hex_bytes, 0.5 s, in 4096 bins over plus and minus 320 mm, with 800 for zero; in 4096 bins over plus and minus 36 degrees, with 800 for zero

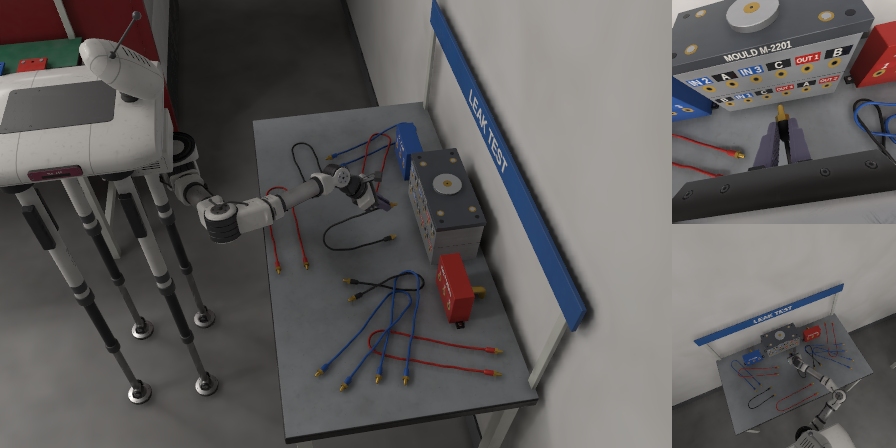R 131 1458 1307, 68 72 13, 19 -1 -98, 14. Base. Camera 1621, -1 76 64, 100 2 0

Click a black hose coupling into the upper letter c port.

85980F9527D981883DFF0800800800
